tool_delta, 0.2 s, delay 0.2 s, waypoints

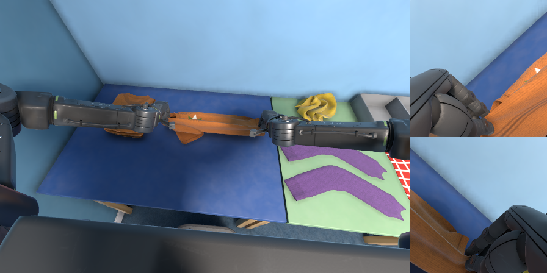R 223 542 396, 2 98 21, 11 -21 97, 0, tips 12 32 104, 18 41 105, 3 41 105, -10 38 102, -23 40 92. L -155 542 439, 2 98 21, -11 21 -97, 0, tips 13 -30 105, 18 -42 106, 3 -41 106, -11 -38 102, -24 -40 92. Base. Head 4 57. Camera 1411, 0 84 54, 100 0 0

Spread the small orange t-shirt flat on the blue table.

R500485509496500500500t507538476i496478488m502490494r500500500l500501500 L500515509504501500500t506458474i496523487m501512493l500499500 B500500500 E499500
